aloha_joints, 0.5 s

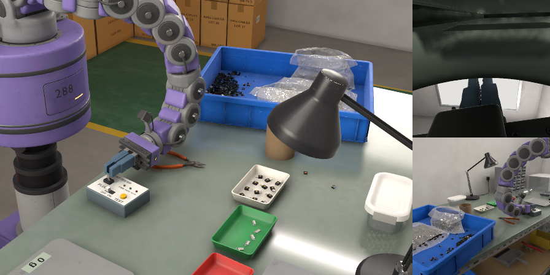R joints 3 33 -23 19 -45 33 -10, 400 -95 71, -7 -100 -5, 99 -6 -15, 6. Torso joints 155. Base. Camera 1186 -918 798, -46 74 -49, 84 54 2
[0.047, 0.576, -0.393, 0.324, -0.779, 0.570, -0.183, 0.07, 0.155, 0.000, 0.000, 0.000]

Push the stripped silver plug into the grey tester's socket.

[0.049, 0.581, -0.390, 0.322, -0.789, 0.571, -0.181, 0.00, 0.155, 0.000, 0.000, 0.000]
